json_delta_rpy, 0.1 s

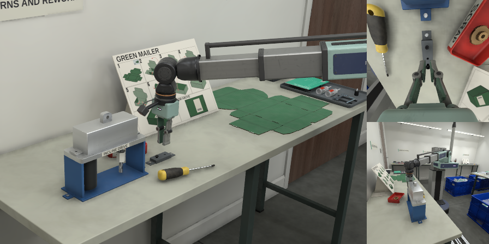R 485 -630 847, 0 0 -100, 0 -100 0, 9. Camera 1678 520 1581, -69 -62 -38, -68 73 5

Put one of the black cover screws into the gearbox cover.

{"arm": {"position": {"x": 1.5, "y": 0.1, "z": 26.3}, "grip": 0.00}}
